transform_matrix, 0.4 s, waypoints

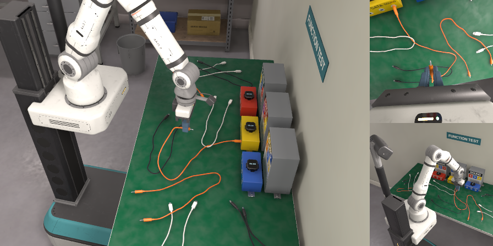R 491 -104 164, 0 0 -100, 0 -100 0, 9. Base. Camera 718 -1058 1090, -17 71 -68, 97 23 0
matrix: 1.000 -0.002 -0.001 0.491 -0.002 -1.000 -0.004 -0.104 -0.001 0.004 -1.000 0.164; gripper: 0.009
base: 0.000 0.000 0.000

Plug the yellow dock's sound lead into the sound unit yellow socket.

matrix: 0.997 0.077 0.001 0.634 0.077 -0.997 0.001 -0.150 0.001 -0.001 -1.000 0.154; gripper: 0.000
base: 0.000 0.000 -0.001
